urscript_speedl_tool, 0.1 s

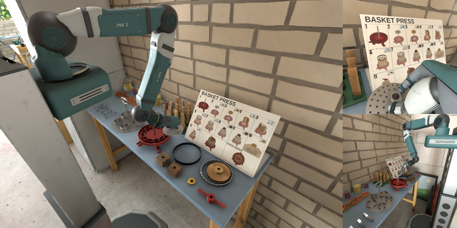R -32 558 732, 3 84 54, 100 1 -7, 6, tips 15 32 124, 15 63 125, 7 45 63. Base. Camera 1535, -4 55 84, 100 7 0

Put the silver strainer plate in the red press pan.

speedl(in_tool([0.191, -0.154, -0.112, 0.26, 0.02, -0.39]), a=5)
rq_move(255)
set_thumb([0.000, 0.000, 0.000])
set_index([0.000, 0.000, 0.000])
set_middle([0.000, 0.000, 0.000])
set_base([0.000, 0.000, 0.00])
